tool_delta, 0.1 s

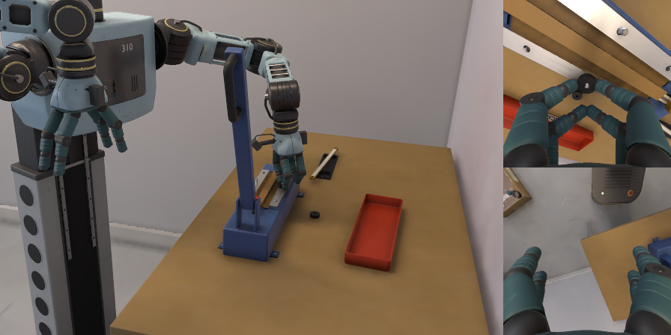R -270 336 854, 0 100 0, 57 0 82, 112, tips 19 -66 131, 19 66 131, -19 66 131, -19 -66 131. L 111 544 1235, 12 99 3, -26 1 96, 18, tips 19 16 130, 19 -18 131, -19 -5 126, -19 5 126. Base. Camera 640, 1 38 92, 100 -3 0

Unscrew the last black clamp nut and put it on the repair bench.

R500500500 L501503499497500476485t500486494i500526488m500511494r500490495
